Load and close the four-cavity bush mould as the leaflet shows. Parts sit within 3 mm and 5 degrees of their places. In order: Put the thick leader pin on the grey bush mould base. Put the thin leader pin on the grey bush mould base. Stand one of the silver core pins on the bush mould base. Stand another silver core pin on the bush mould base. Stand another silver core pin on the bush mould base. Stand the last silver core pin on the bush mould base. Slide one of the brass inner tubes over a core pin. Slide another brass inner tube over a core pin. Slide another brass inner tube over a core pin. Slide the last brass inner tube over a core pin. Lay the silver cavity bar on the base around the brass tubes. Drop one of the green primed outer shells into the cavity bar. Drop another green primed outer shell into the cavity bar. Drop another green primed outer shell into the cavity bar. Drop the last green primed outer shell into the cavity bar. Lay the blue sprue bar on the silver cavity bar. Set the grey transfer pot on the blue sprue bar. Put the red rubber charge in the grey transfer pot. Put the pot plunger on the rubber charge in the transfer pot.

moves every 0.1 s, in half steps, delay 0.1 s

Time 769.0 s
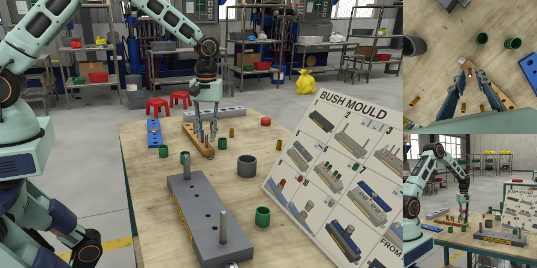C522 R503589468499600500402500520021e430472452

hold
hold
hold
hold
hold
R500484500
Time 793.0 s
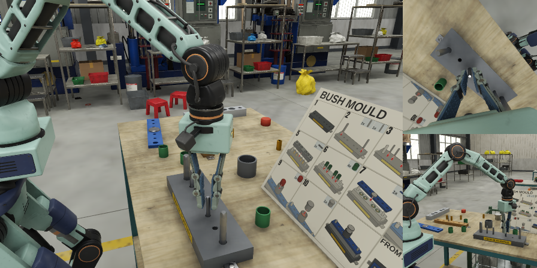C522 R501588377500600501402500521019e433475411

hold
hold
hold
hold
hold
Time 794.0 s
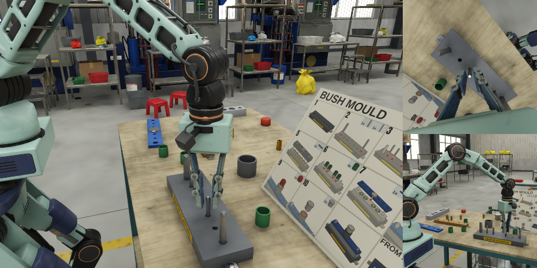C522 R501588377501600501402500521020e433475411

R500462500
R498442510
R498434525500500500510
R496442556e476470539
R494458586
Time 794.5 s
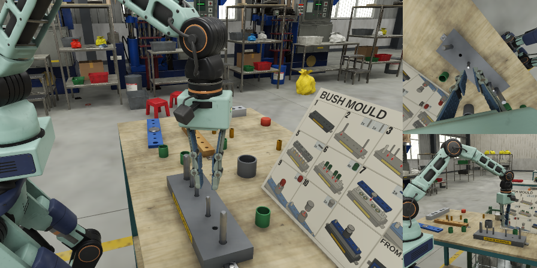C522 R501574383501600501402501521029e427468416

R493480604
R491492609
R492500611
R491502609
R492504611501498502500
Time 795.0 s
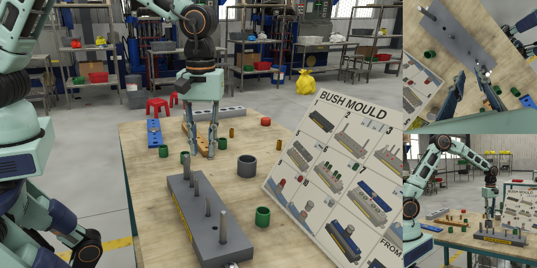C522 R499571411501600501402501521030e421462429

R490504611
R492504611
R493504608
R492504611
R492504611
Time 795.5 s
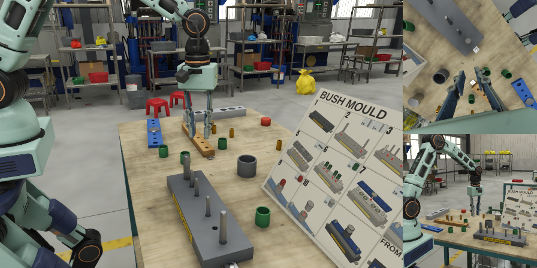C522 R497572441500600500402500521030e419461439

R491504609
R491504609
R492504611
R491504609
R492504611e502514549
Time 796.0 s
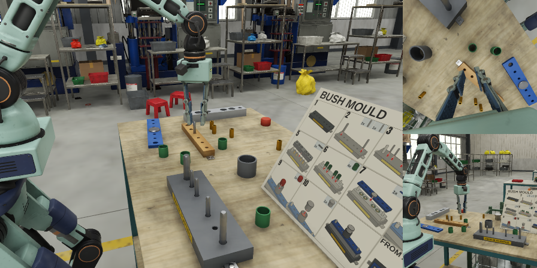C522 R495573470500600500402500521030e419463449

R491504609
R490506602
R492508597
R495514572
R497518547
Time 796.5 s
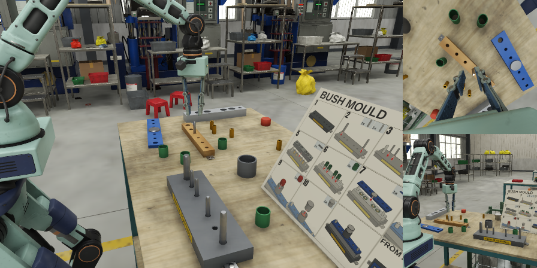C522 R493576496500600500402500521030e421468461

R498516525
R500510509
R501504502
hold
hold
hold
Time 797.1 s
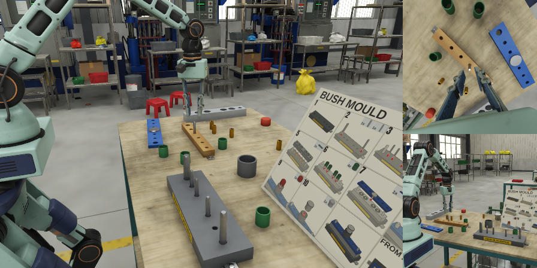C522 R493578500500600500402500520029e422470463

hold
R499512498
R499526498
R500538500
R502544499498500501500
R502538499
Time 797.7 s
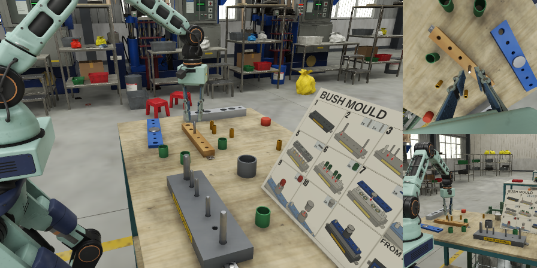C522 R493585499500600500402500520030e424472464

R500528500
R500514500
hold
hold
R500500500500500500470
hold
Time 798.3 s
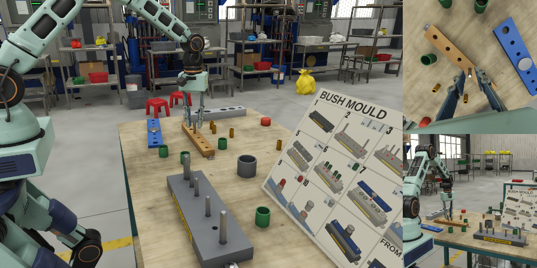C522 R493589499500600500402500520030e426474465

hold
hold
hold
hold
hold
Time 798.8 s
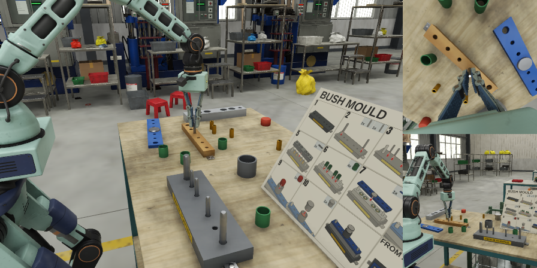C522 R493589499500600500402500520008e426474465

hold
R500482500
R499464498
R500458491
R503462477
R505468447
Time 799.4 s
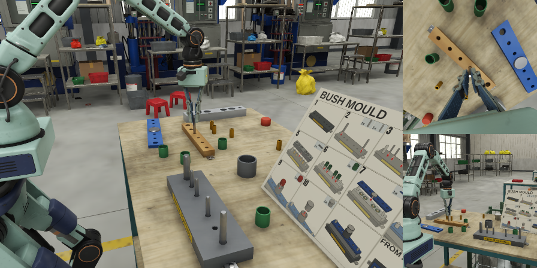C522 R493582498500600500402500520008e423470463

R508472418
R511476399
R511480395
R510484398
R510482398
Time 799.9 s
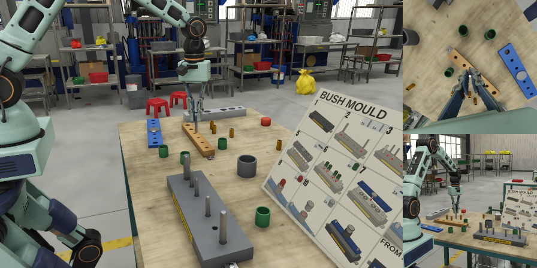C522 R495576475500600500402500521008e420464450

R510482393
R511482395
R510482393
R510480393
R509482396e499496472
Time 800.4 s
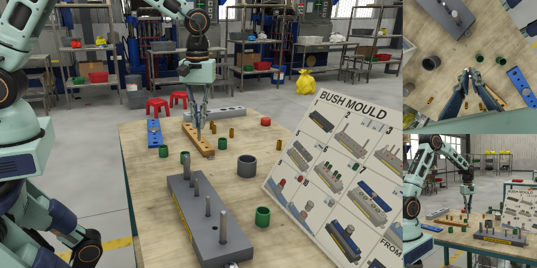C522 R497571446500600500402500520008e419461439

R511482395
R512482397
R511482395
R511482395
R508482394
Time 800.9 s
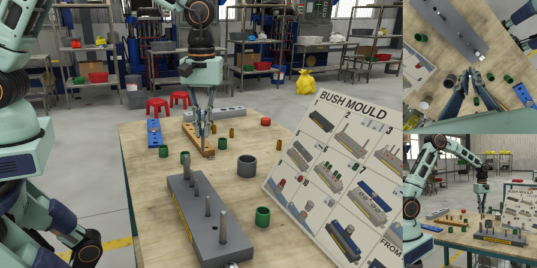C522 R500566417500600500402500520008e420462430

R509482396
R511484395
R511492395
R512502392497500499500
R510516398
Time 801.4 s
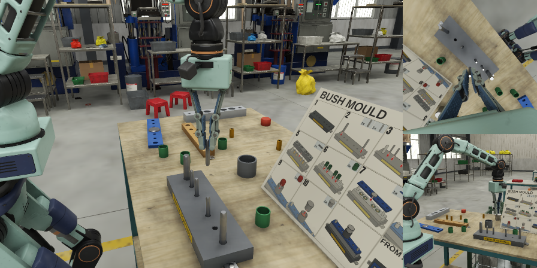C522 R502562389499600501402499520008e425466418

R509532402
R509554420
R506568443
R503562468
R501548487
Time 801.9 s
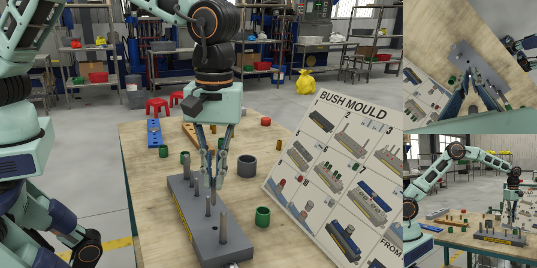C522 R504575367500600500402500520008e433476408

R501528497
R501516502
hold
R500500500
hold
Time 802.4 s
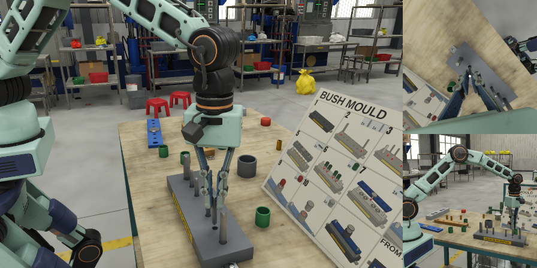C522 R504581367500600500402500520008e434477408

hold
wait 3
R501512502
R503524501502500499500
R503532501
R499530498
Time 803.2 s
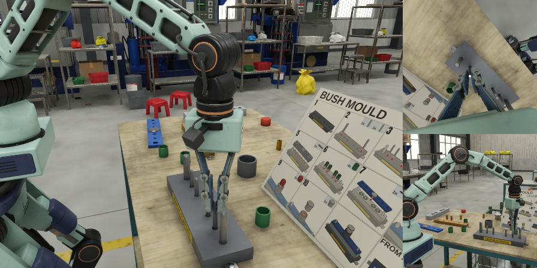C522 R505585367500600501402500521008e435479407

R500522500
R500512500
R500506500
hold
hold
R500502500500500500511
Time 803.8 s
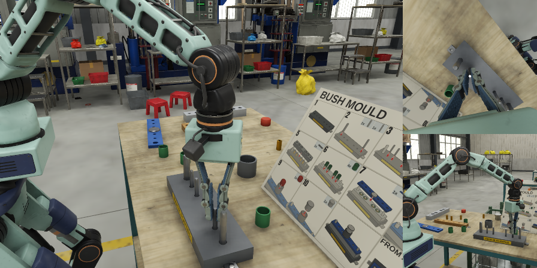C522 R505588367500600500402500520008e436480406

hold
hold
hold
hold
hold
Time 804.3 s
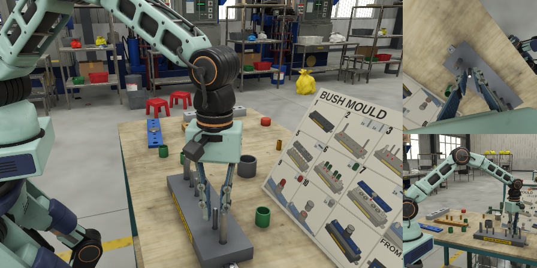C522 R505588367500600500402500520020e436480406

hold
R500482500
R499462503e494488511
R501448513
R505452531500500500517
R510464559
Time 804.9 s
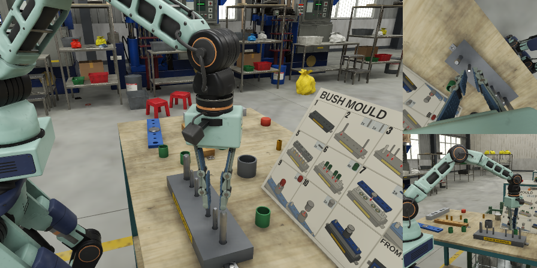C522 R505579370501600500402501520020e433476410

R515482589
R518496606
R518504610
R518506610
R518508610
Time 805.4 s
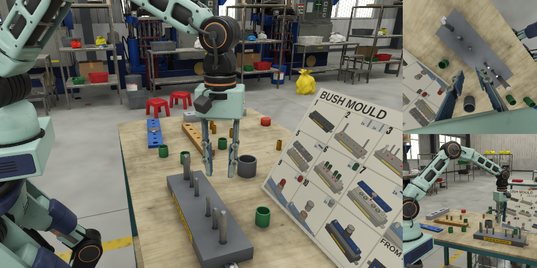C522 R510577396501600500402501521036e433472422

R519508614
R518508612
R518508610
R519506609
R519506609
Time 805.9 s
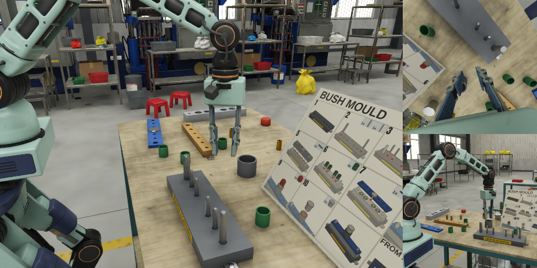C522 R515579426500600500402500521037e435473434

R518506610e512516552
R518508610e512520552
R518506610e515524548
R518506610e515526548
R518506612e515530548
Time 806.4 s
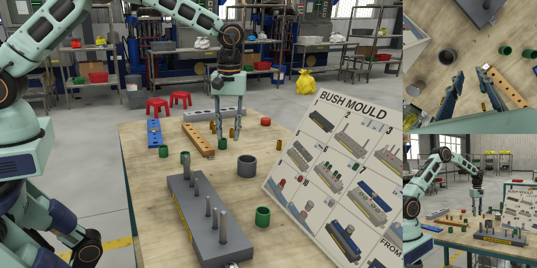C522 R520581456500600500402500521036e438479448

R518508612e517538549
R517508608e517542549
R517506608
R518506610
R518510606
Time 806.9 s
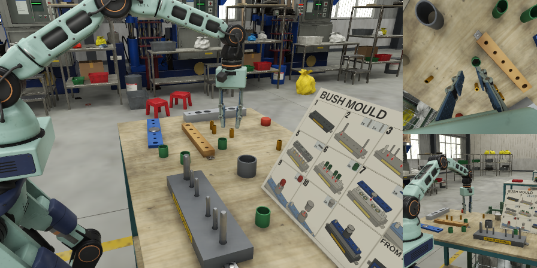C522 R525582485500600499402500521037e443492461

R516514598
R512518573
R508518549
R506516524
R504512509503500501500
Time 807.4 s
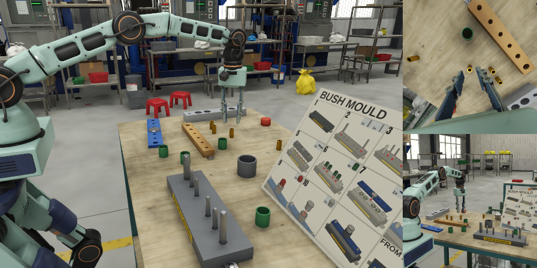C522 R528587503500600499402500521037e447507469

hold
hold
hold
hold
hold
R500520500
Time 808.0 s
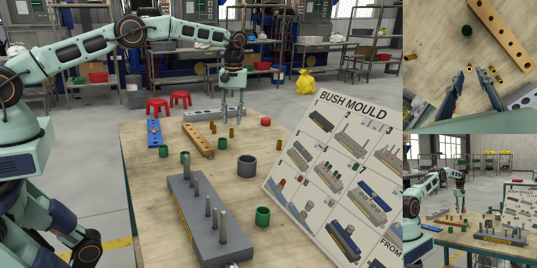C522 R528587503500600500402500521037e448508469

R499538498499500498500
R501546497
R501538497
R499526498
hold
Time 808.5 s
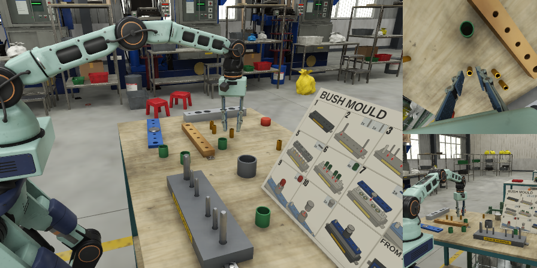C522 R528597502500600500402500521036e448510469

hold
R500498500500500500472
hold
hold
hold
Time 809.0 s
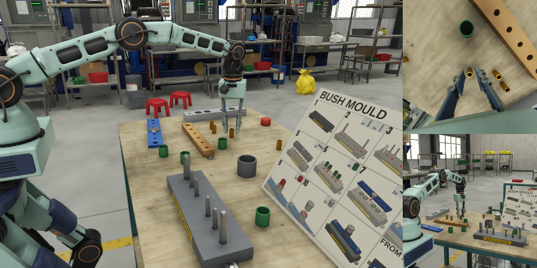C522 R528597503500600500402500521019e448510469

hold
hold
hold
hold
R499482498
R497460493
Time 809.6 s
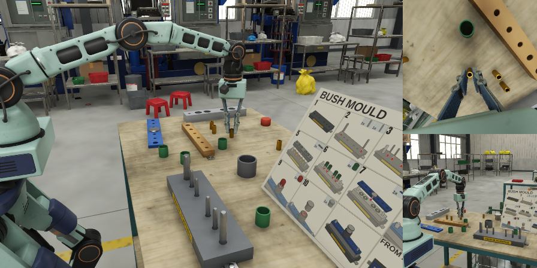C522 R528596502500600500402500521015e448509469

R489440470
R480434445
R473444422
R465456406
R463470400
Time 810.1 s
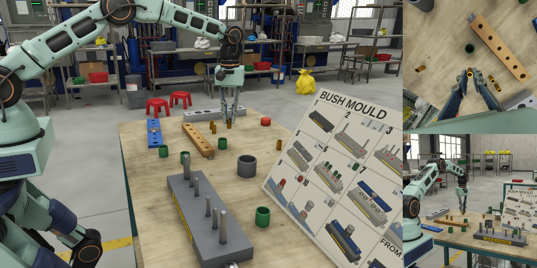C522 R522581487501600500402501521015e440488461

R464476398
R463482396e465442461
R463482400
R463482400
R462480399
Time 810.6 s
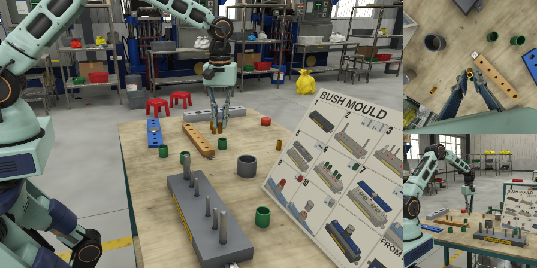C522 R512576459501600500402501521015e431472449

R461480397
R461480397
R464482398
R465482400
R463482400
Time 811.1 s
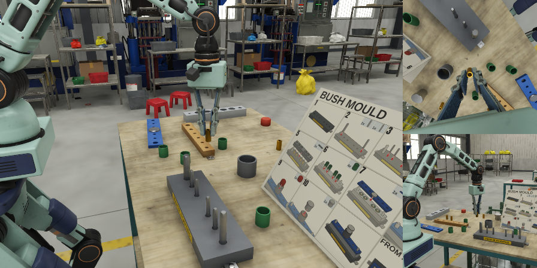C522 R502571432501600501402501521015e422462437

R462484399
R466494402498500501500
R468506407
R476522434
R486530463
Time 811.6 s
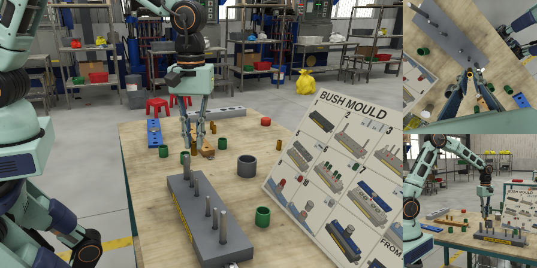C522 R492571408500600501402500521015e417459428

R494526485
R498514496
hold
hold
hold
R500500500
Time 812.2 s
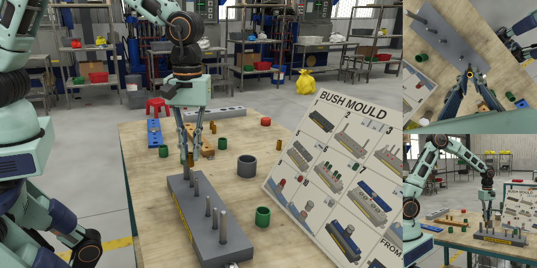C522 R492574406500600500402500521015e418460428

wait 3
R502512499
R503524501
R503528501
R500526500
R500534500
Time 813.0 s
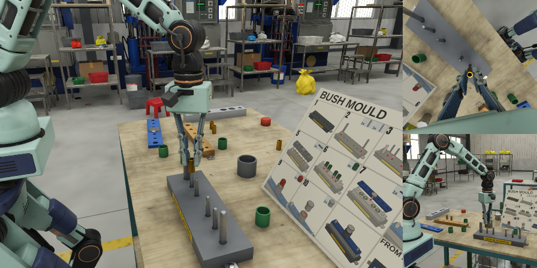C522 R492580406500600500402500520015e421462427

R500544500
R500544500
R500536500
R500522500
R500512500
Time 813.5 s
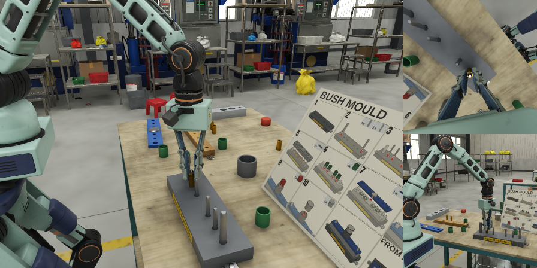C522 R492589406500600500402500521015e425465427

R500506500
hold
hold
R500506500500500500512
hold
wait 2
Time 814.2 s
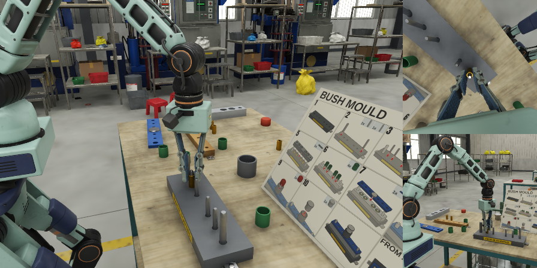C522 R492590406500600500402500521027e426466426

hold
hold
R500480500
R498458501500500500510e481486511
R492438501
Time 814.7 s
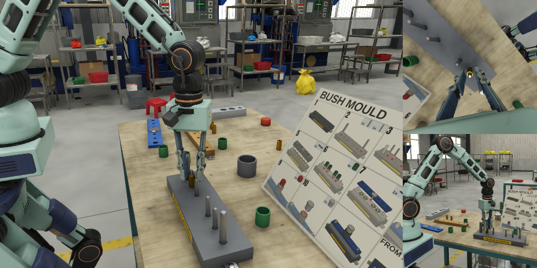C522 R492586406500600500402500521028e424464427

R485432506
R487442530
R494462557
R507482586
R515496605
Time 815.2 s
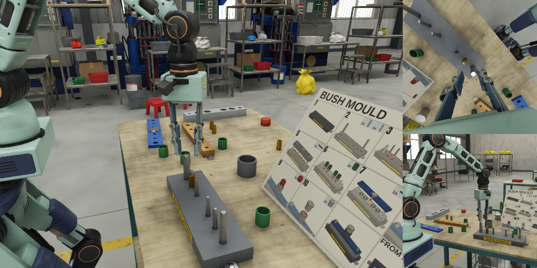C522 R490573417501600500402501521037e415458432

R519506609
R522512610
R525516611
R525518607
R525518611
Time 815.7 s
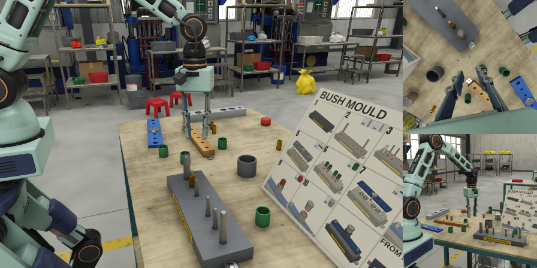C522 R497576447500600499402500521037e420462443

R524518610
R524518610
R526518609
R525518607e526538554
R525520607e524542555
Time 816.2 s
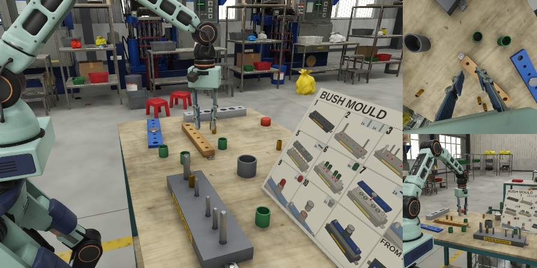C522 R504581476500600499402500521037e428471456

R524520610e525546552
R525518607e524552551
R524518605
R521518598502500499500
R518512575
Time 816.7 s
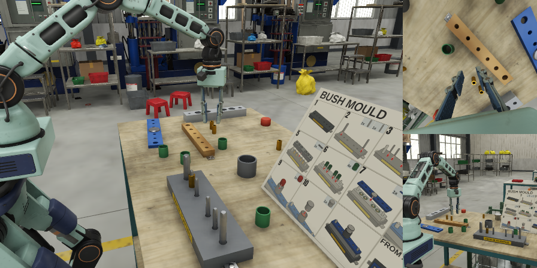C522 R510586505500600499402500521037e435487470

R512508553
R507506532
R505504517
R502500505
hold
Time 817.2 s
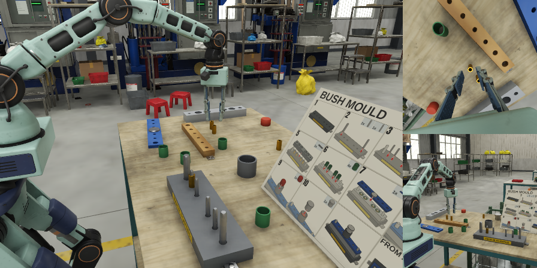C522 R512587513500600500402500521037e437493474

hold
hold
hold
R499510498
R499522498
R499534498
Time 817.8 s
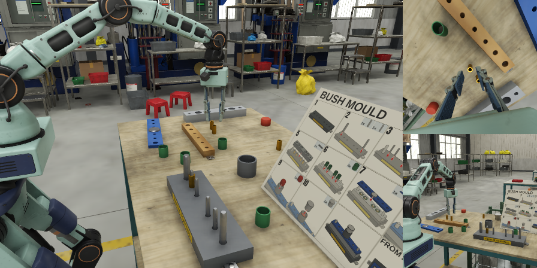C522 R512590513500600500402500521037e437493474

R499538498
R499534498
R499526498
hold
hold
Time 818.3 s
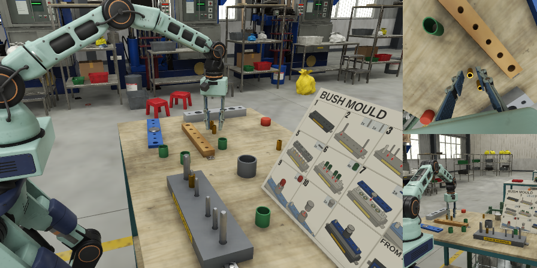C522 R512597512500600500402500521037e439496475

hold
R500500500500500500471
hold
hold
hold
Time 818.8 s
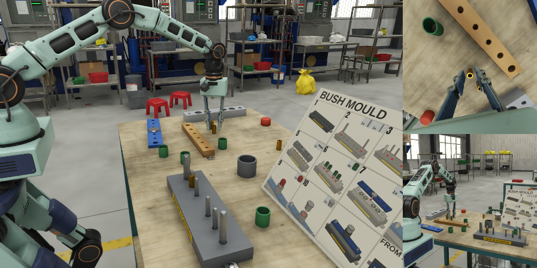C522 R512597512500600500402500521018e439496475

hold
hold
hold
hold
R501486497
R499472487
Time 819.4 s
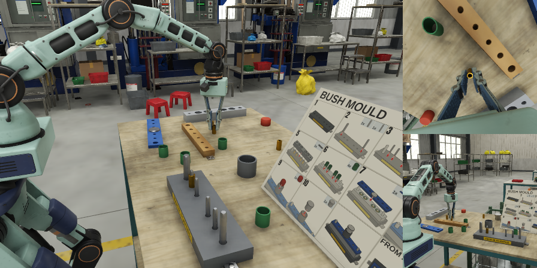C522 R512596512500600500402500521015e438495474

R493466459
R489468430
R488468407
R487472396
R486476393
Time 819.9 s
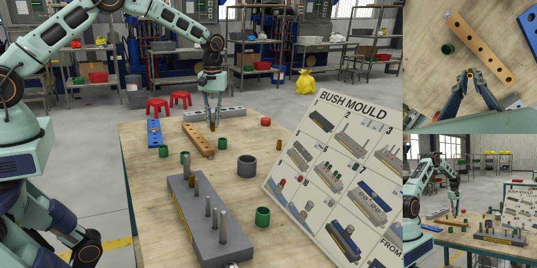C522 R509588493501600500402501521015e434481464

R485476391
R486476393e478458455
R486476393e479462457
R486476393e480468454
R486476393e480472454
